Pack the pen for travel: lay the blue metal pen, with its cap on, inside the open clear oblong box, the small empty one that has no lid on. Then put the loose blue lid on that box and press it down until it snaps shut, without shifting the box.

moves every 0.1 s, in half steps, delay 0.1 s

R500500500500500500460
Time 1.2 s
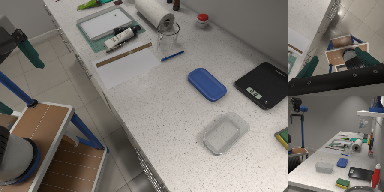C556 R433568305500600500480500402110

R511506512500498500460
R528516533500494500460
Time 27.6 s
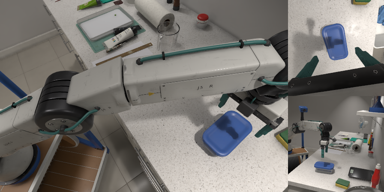C556 R561615306500600500561500421110

hold
hold
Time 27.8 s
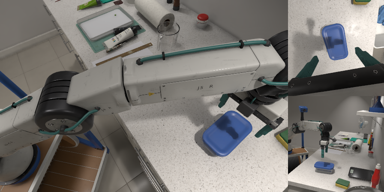C556 R561615306500600500561500421110

hold
hold
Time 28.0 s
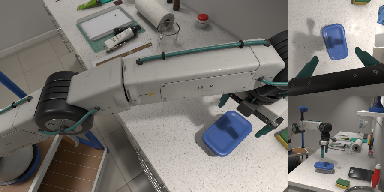C556 R561615306500600500561500421110

hold
hold
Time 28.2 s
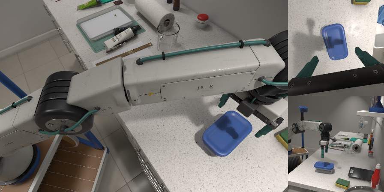C556 R561615306500600500561500421110

hold
hold
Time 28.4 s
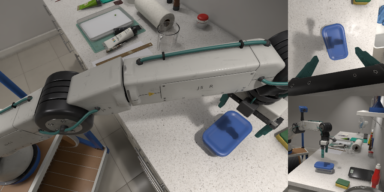C556 R561615306500600500561500421110

done
